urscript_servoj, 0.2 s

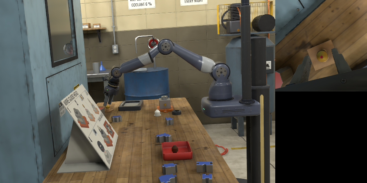R joints 2 66 42 -11 51 -152, 771 -55 53, 35 -16 -92, -42 -91 0, 48. Torso joints 515. Base. Camera 504 2135 476, 3 -99 -16, -100 -2 -7
servoj([0.0305, 1.1588, 0.7310, -0.1935, 0.8902, -2.6456])
rq_move(145)
set_torso([0.515])
set_base([0.000, 0.000, 0.0000])

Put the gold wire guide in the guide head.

servoj([0.0301, 1.1750, 0.7357, -0.1972, 0.8687, -2.6393])
